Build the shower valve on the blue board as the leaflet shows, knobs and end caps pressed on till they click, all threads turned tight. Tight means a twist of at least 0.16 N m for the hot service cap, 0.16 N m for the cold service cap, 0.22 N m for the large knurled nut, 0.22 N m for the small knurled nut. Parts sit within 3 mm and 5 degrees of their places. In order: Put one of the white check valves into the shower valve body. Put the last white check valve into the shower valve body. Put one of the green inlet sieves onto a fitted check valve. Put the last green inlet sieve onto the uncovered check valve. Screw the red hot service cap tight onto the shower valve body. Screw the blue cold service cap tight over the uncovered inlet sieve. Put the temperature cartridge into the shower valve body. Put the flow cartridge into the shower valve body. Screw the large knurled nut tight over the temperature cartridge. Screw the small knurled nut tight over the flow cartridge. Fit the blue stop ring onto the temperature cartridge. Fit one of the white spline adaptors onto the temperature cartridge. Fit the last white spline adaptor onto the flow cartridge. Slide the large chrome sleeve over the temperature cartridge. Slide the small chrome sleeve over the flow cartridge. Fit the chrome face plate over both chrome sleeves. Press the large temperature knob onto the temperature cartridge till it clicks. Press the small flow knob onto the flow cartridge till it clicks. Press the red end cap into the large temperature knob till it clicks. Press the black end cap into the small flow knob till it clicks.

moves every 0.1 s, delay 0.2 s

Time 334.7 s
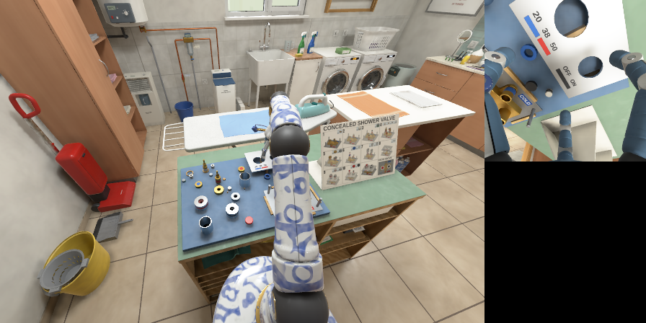C543 R536641416500600500563500577114t500430647i555532647m447531646e527568336

R519506488500484500500t500508500i489494500m511494500
R518506488500484500500t500509500i489494500m510494500
R518507487499484500500t500509500i490494500m510494500
R518508488499483500500t500510500i490494500m510494500
R517510489500483500500t500510500i490494500m510494500
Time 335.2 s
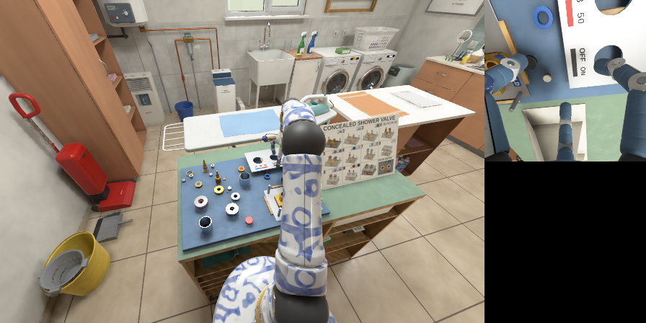C543 R546645409500600500536500593081t500444647i539523647m463522646e533562331

R516512489500484499500t500511500i490494500m510494500
R515514490500484500500t500512500i490494500m510494500
R512516492500484500500t500512500i494497500m504497500
R509517494500486500500t500513500i496497500m504497500
R505516496500488500500t500513500i496498500
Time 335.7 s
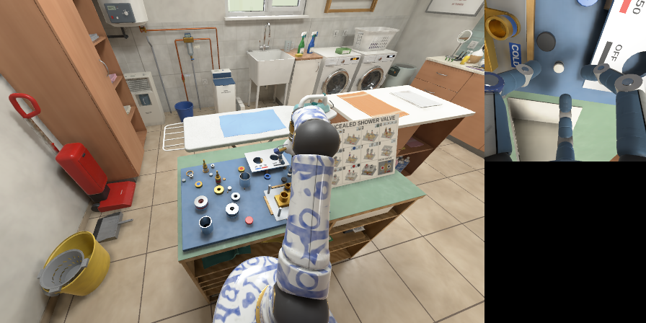C543 R555651403500600500504500600047t500460647i525514647m477514647e538560328

R503513498500490500500t500502499i497498499m504498499
R501507499500494500500t500505498i490494497m509495497
Rt500504500i499500500m500501500
Rt500507499i496498499m504498499
Rt500499501i504502502m496502502
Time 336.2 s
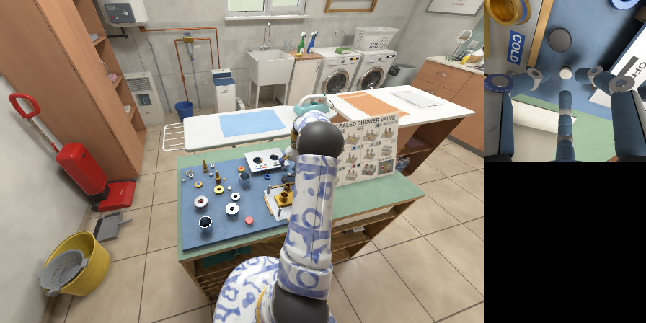C543 R557658401500600500486500599028t500473646i517510645m483510645e541561329

R500500500t500501500i501500500m499500500
R499504500t500500501i503502501m496502501
R499508501
R499510501
R500509500
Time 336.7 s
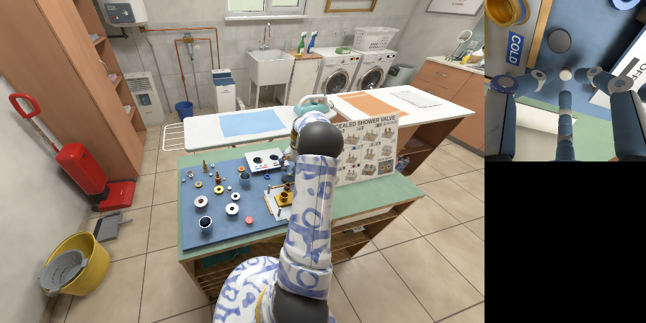C543 R557659402500600500486500599029t500476647i519511646m481511646e541562329

R500506499
R500503500
R500501500
hold
Rt500503500i498499500m502499500
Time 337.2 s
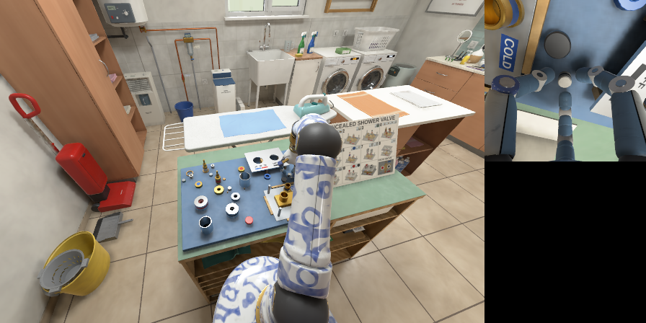C543 R557663402500600500486500599031t500477647i520512646m480512646e541563330

R500500500t500509500i493496500m507496500
Rt500513500i490494500m510494500
Rt500506500i492495500
Rt500504498i495497498m505497498
Rt500504497i495497496m505497496
hold
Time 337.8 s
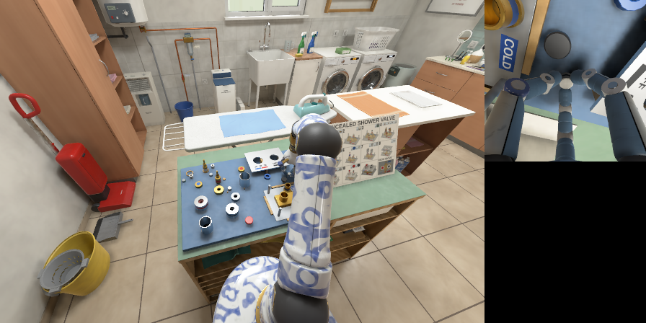C543 R557663402500600500486500599015t500485648i514508648m486508648e541563330

Rm505498497
hold
hold
R500488498
R500477493500501500500
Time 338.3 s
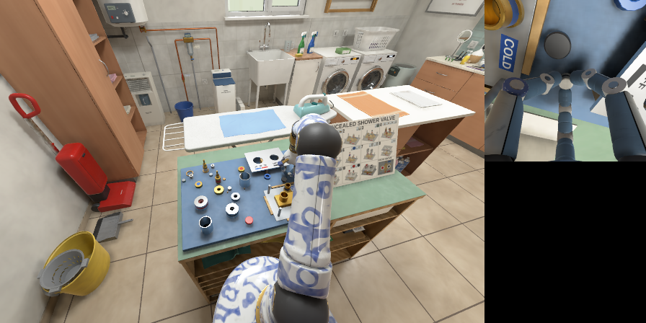C543 R557663402500600500486500599014t500486646i513508646m486508646e541563330

R501474478500502500500
R501476465500503500500
R501480456499503500500
R502486452499503500500
R502488451499503500500
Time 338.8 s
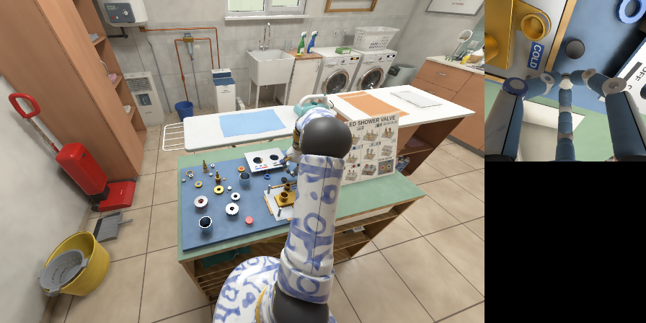C543 R557653393500600501489499599014t500486646i513508646m486508646e540554321

R501489451499503500500
R502490450499503500500
R502492452499503500500
R501498462499503500500
R501503475
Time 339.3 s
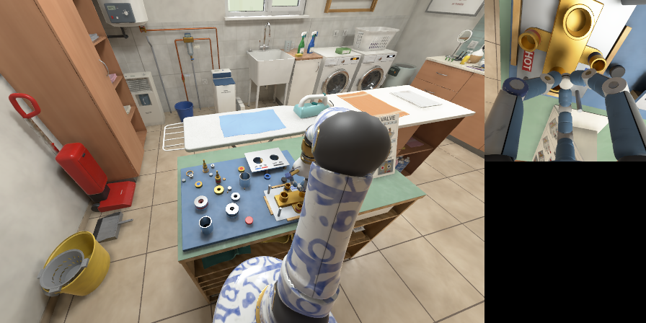C543 R558646366500600501495499600014t500486646i513508646m486508646e537540299

R501503487
hold
hold
hold
R497506498499500500500
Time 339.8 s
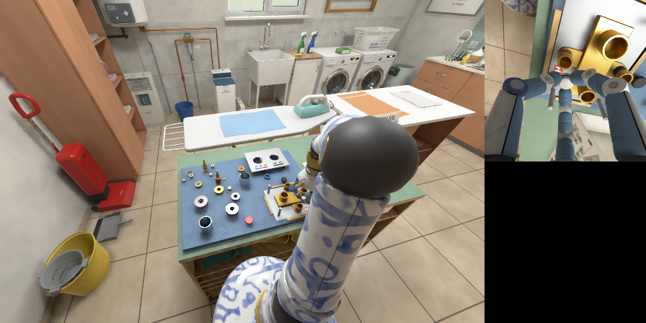C543 R559646354501600501498499600014t500486646i513508646m486508646e535537290

R495513496
R495513496
R497510498
R499508499
R500505500i495498498m504497498
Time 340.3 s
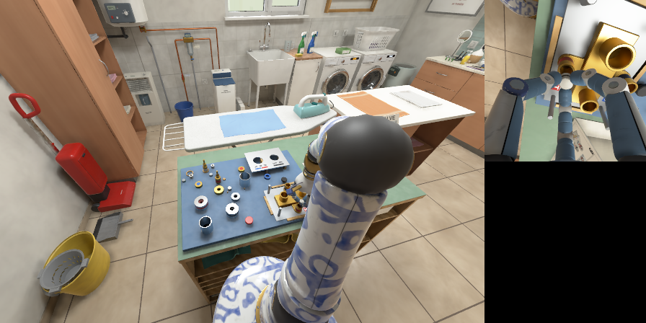C543 R557650352501600500498500600014t500486646i513508646m486508646e535537292

R500502500
hold
R500500500
hold
hold
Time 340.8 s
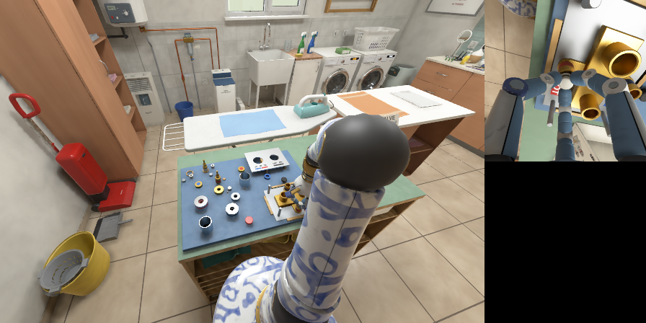C543 R557653352501600500498500600014t500486646i513508646m486507646e536538293

R500501500
R500502500501500499500
R500504500
R500505500
R500504500
R500503500
hold
